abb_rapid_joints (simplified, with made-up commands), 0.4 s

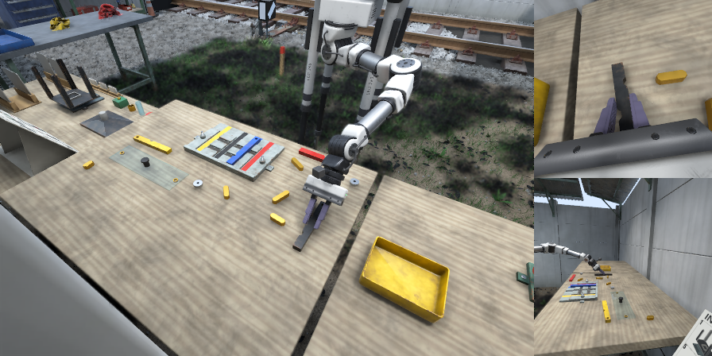R joints -62 96 107 80 103 32 -30, 944 237 23, 72 0 -70, -1 -100 -1, 24. Torso joints 624. Base. Camera 1379 357 615, -61 -38 -70, -52 85 0
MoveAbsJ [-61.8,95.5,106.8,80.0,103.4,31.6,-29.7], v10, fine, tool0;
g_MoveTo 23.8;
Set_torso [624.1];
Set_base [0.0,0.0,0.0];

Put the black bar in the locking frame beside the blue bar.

MoveAbsJ [-62.3,98.6,105.8,81.3,100.4,32.9,-29.2], v80, fine, tool0;
g_MoveTo 0.2;
